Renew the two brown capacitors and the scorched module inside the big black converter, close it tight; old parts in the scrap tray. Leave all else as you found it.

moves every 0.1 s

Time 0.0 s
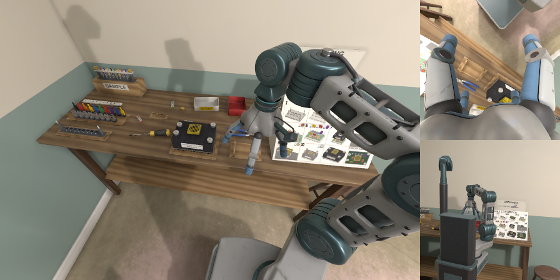C548 R536603335500600500405500531161t500407658i593500658m500593658r407500658e577548276 E518549

hold
R500497500
R500490500e500491500
R500482500e500482500
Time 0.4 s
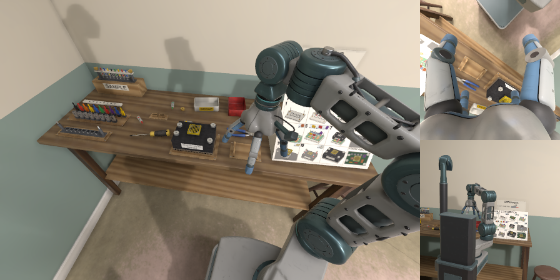C549 R536603335500600500405500531161t500407658i593500658m500593658r407500658e577548276 E518549

R500476500e500477500
R500475500e500478500
R500477500e500478500
R500483500e500478500
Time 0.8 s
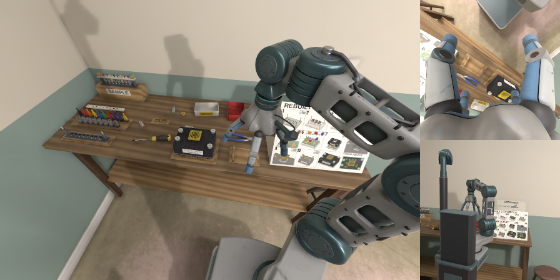C548 R536602335500600500405500530161t500407658i593500658m500593658r407500658e577549276 E518549

R500492500e500487500
hold
hold
hold
hold
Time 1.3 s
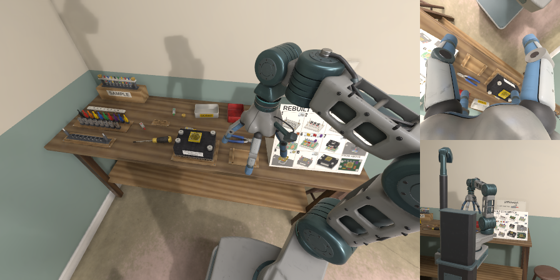C548 R536603335500600500405500531161t500407658i593500658m500593658r407500658e577548276 E518549

hold
E493501
E472503
E440506
E407509
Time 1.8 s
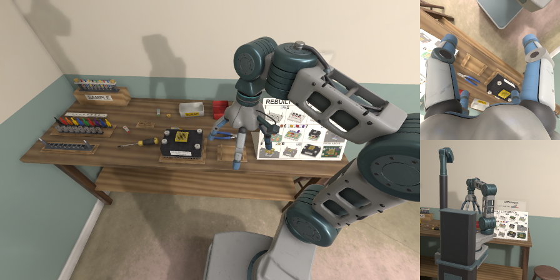C549 R525603338500600500402500521161t500407658i593500658m500593658r407500658e572548284 E512549

E379512
E362514
E357515
E366514
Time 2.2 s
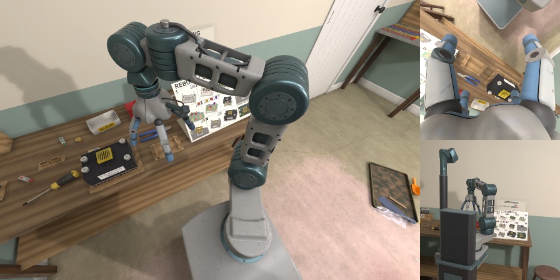C553 R456602332500600500409500459161t500407658i593500658m500593658r407500658e526547316 E476553

E387512
E418509
hold
hold
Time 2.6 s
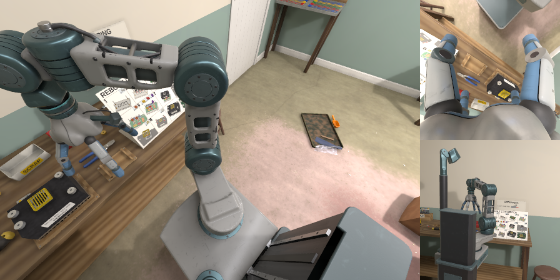C555 R425601311500600500428500430161t500407658i593500658m500593658r407500658e496546320 E456555

hold
hold
hold
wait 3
B501500496
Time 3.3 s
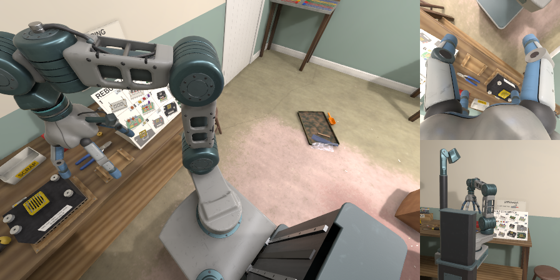C555 R424601310500600500429500429161t500407658i593500658m500593658r407500658e494546320 E455555

B502500489
B504500482
B506500475
R500500501 B507500469
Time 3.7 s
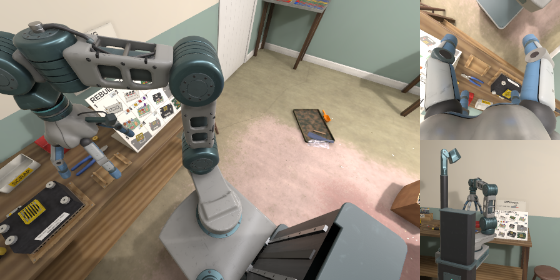C555 R424601310500600500429500429161t500407658i593500658m500593658r407500658e494546320 E455555

B508500463
R501500501 B510500458
B512500453
B513499447
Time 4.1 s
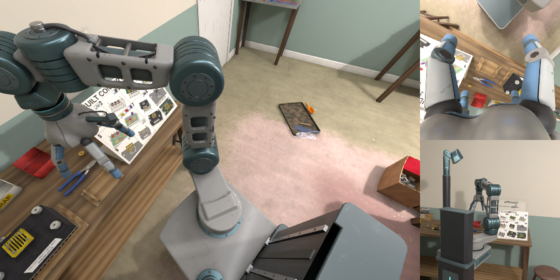C555 R424601311500600500429500429161t500407658i593500658m500593658r407500658e495546320 E455555

B513499442
B514499438
B516499434
R500500501 B517499429
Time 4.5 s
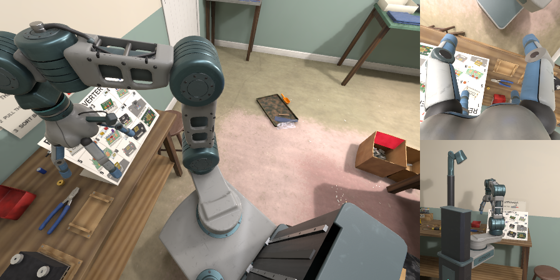C555 R424601311500600500429500429161t500407658i593500658m500593658r407500658e495546320 E455555

B518499426
B518499423
B518498420
B519498417
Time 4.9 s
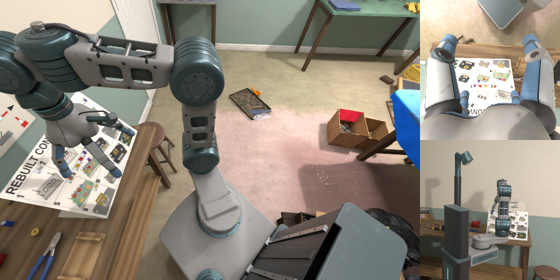C555 R424601311500600500429500429161t500407658i593500658m500593658r407500658e495546320 E455555

B520498417
B520498417
B520498416
B520498416
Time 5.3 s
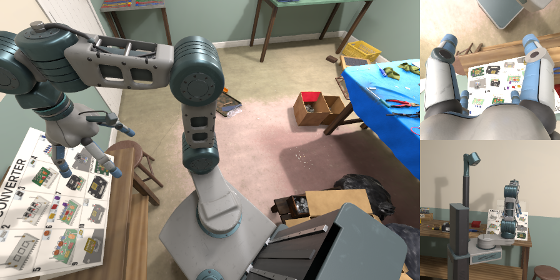C555 R424601311500600500429500429161t500407658i593500658m500593658r407500658e496546322 E455555

B520498417
B519498418
B519498420
B519498422
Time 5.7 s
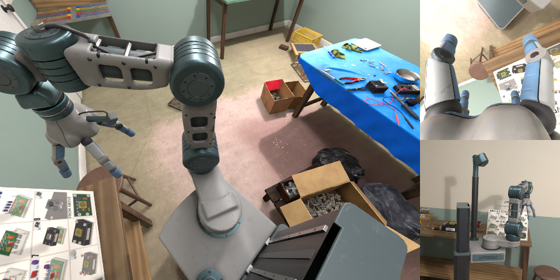C555 R424601311500600500429500429161t500407658i593500658m500593658r407500658e495546320 E455555

B518498424
B517498427
B516498431
B516498435
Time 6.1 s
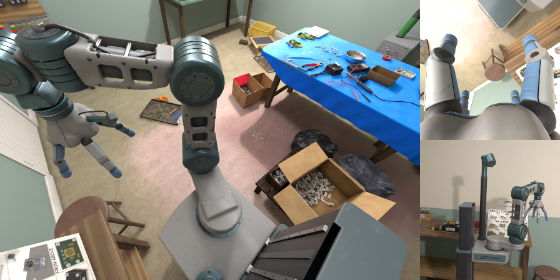C555 R424601311500600500429500429161t500407658i593500658m500593658r407500658e495546320 E455555

B515499439
B513499443
B512499448
B511499452
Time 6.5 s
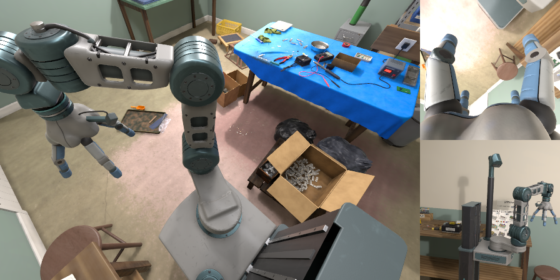C555 R424601311500600500429500429161t500407658i593500658m500593658r407500658e495546320 E455555

B509499458
R500500499 B508499464
B507499470
B505499476
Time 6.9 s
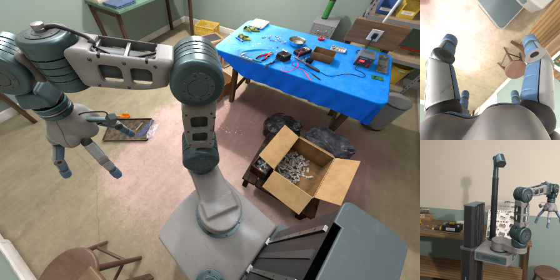C555 R424601311500600500429500429161t500407658i593500658m500593658r407500658e495546320 E455555

B504499483
R500499498 B502499489
hold
hold
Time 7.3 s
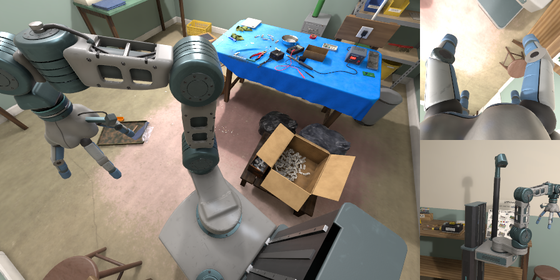C555 R424601310500600500429500429161t500407658i593500658m500593658r407500658e495546320 E455555

hold
R500500501
hold
hold
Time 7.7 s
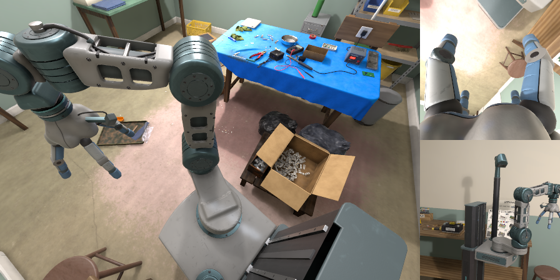C555 R424601310500600500429500429161t500407658i593500658m500593658r407500658e494546320 E455555

B499500500
B495500501
B489500502
B484500502
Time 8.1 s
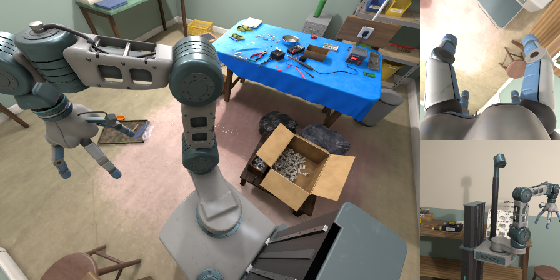C555 R424601310500600500429500429161t500407658i593500658m500593658r407500658e494546321 E455555

B479500500
B473500500
B468500500
B463500501
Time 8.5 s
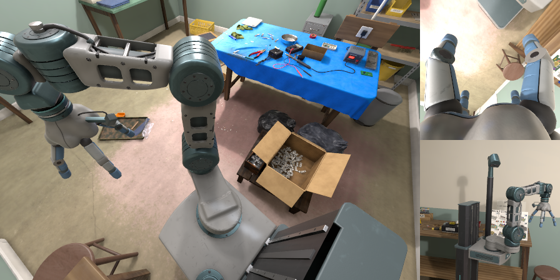C555 R424601310500600500429500429161t500407658i593500658m500593658r407500658e494546320 E455555

B458501502
B453501503
B449501506
B445500509
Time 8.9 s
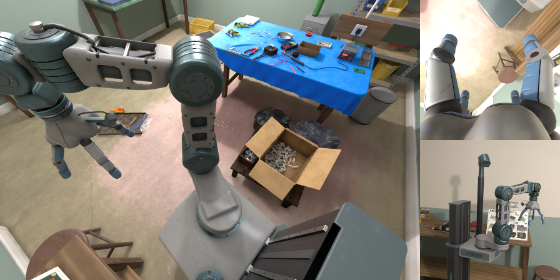C555 R424601310500600500429500429161t500407658i593500658m500593658r407500658e493546322 E455555

B442500510
B439500510
B436500510
B433500512
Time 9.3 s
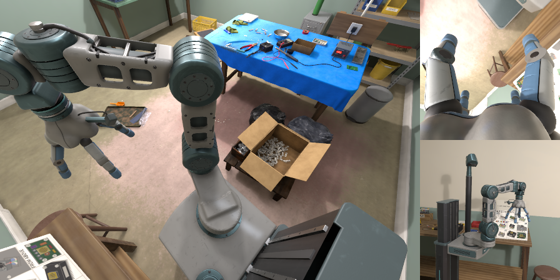C555 R424601310500600500429500429161t500407658i593500658m500593658r407500658e495546320 E455555

B430500513
B429500514
B428500514
B427500515
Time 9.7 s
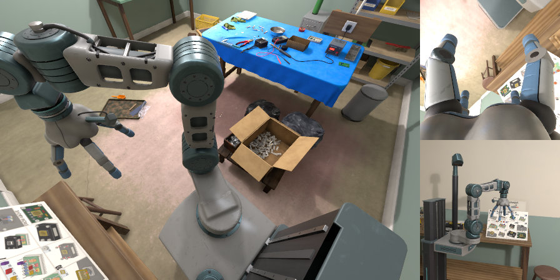C555 R424601310500600500429500429161t500407658i593500658m500593658r407500658e492546323 E455555

B426499515
B426499515
B427499513
B428500512
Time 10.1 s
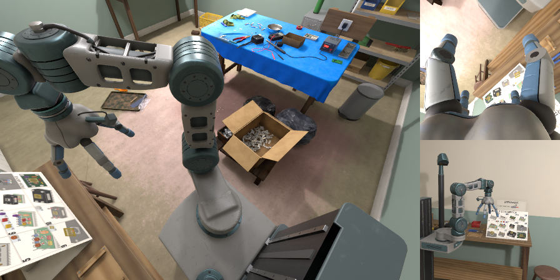C555 R424601310500600500429500429161t500407658i593500658m500593658r407500658e492546323 E455555

B429500513
B430499514
B432499515
B435499512
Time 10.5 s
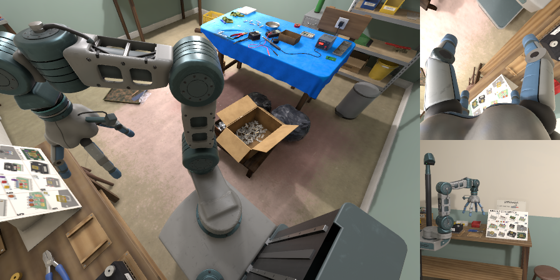C555 R424601310500600500429500429161t500407658i593500658m500593658r407500658e492546323 E455555

B438500510
B441500510
B445500511
B448499511
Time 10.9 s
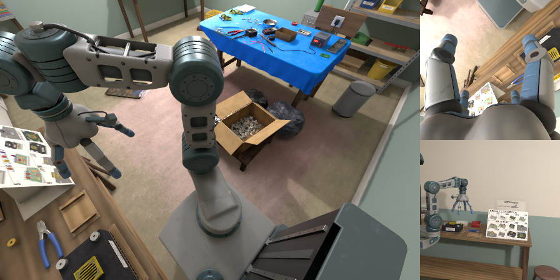C555 R424601310500600500429500429161t500407658i593500658m500593658r407500658e492546322 E455555

B452500509
B457500507
B462500507
B467500507
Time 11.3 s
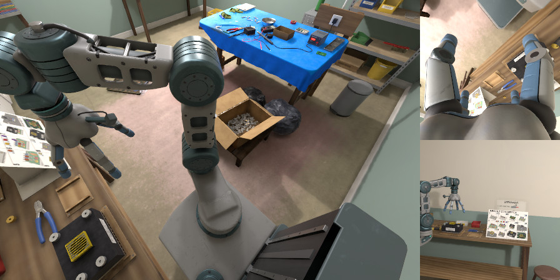C555 R424601310500600500429500429161t500407658i593500658m500593658r407500658e493546321 E455555

B472500505
B477500505
B483500504
B489500502
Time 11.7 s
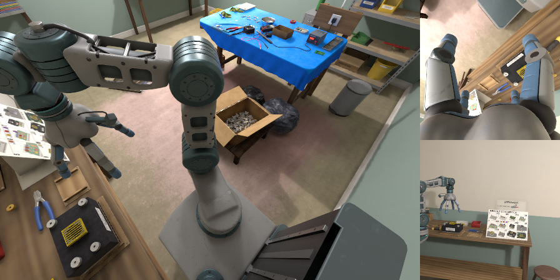C555 R424601310500600500429500429161t500407658i593500658m500593658r407500658e494546321 E455555

B494500501
hold
hold
hold
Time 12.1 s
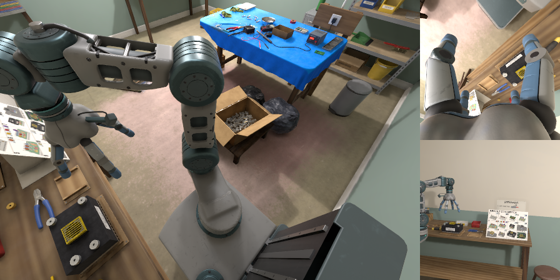C555 R424601310500600500429500429161t500407658i593500658m500593658r407500658e494546320 E455555

hold
hold
E505500
E520500
E544501
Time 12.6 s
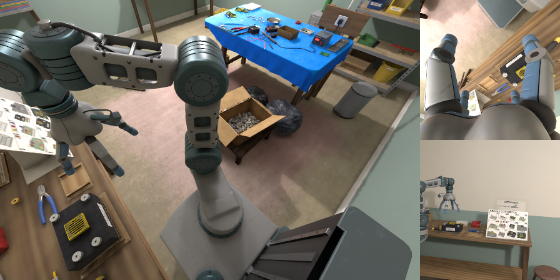C555 R427601314500600500426500433161t500407658i593500658m500593658r407500658e498546320 E458555

E573502
E600503
E625503
E644504
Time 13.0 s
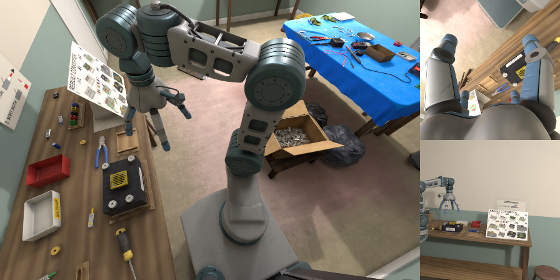C556 R470601338500600500404500471161t500407658i593500658m500593658r407500658e537546313 E483556

E659504
E668504
E670504
E667504
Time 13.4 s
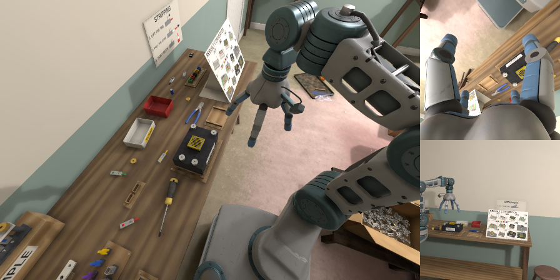C557 R548600332500600500409500542161t500407658i593500658m500593658r407500658e582545269 E525557

E657504
E642504
E621503
E596503
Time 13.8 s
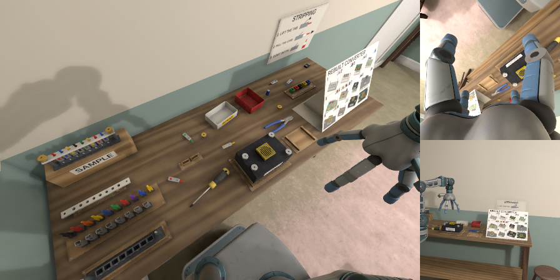C558 R597600287500600500449500586161t500407658i593500658m500593658r407500658e589545216 E560558

E567502
E538501
hold
hold
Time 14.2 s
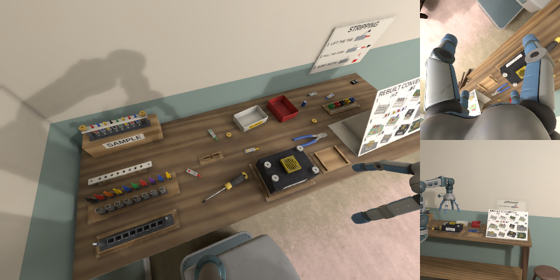C558 R605600270500600500465500594161t500407658i593500658m500593658r407500658e584545201 E570558

hold
hold
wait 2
R499502506500506500500t500507500i493500500m500493500r507500500
R498505515500513500500t500512500i488500500m500488500r512500500
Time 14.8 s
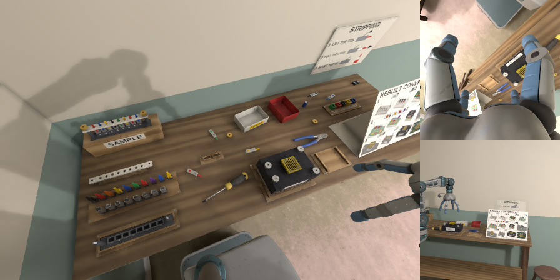C558 R605601271500600500471500596160t500411658i590500658m500590658r410500658e584545202 E570558

R496510528500523500500t500511500i489500500m500489500r511500500
R494515539500533500500t500511499i489500499m500490499r511500499
R492518549500541500500t500511500i489500500m500489500r511500500
R492520555500546500500t500511500i489500500m500489500r511500500
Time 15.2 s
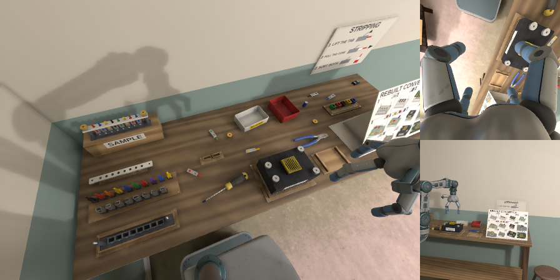C558 R603606285500600499512501599135t500424657i577500658m500578658r423500658e586545215 E570558

R492521557501549500500t500512500i489500500m500488500r511500500
R491521558501549500500t500512500i489500500m500489500r511500500
R491521558501549500500t500505500i489500500m500489500r511500500
R491521557501548500500t500505500i496500500m500496500r504500500
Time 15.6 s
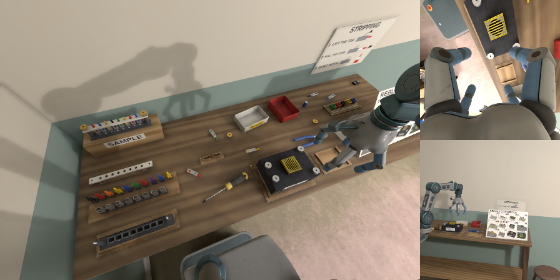C558 R599616312499600499579501561107t500437658i563500658m500563658r437500658e587549238 E570558

R492519552501545499500t500503500i496500500m500496500r504500500
R493516545501539499500t500505500i494500500m500494500r506500500
R495512533501528499500t500515498i477500497m500477497r523500497
R497508521501518500500t500506499i492500499m500492499r508500499
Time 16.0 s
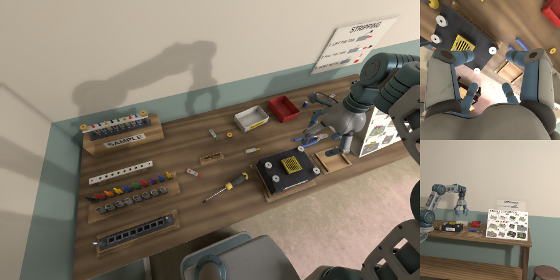C558 R596622328500600499599500515084t500448657i550500657m500550657r450500657e585554257 E570558

R499503510502509500500t500496500i504500500m500504500r496500500
Rt500491501
R500500500
hold
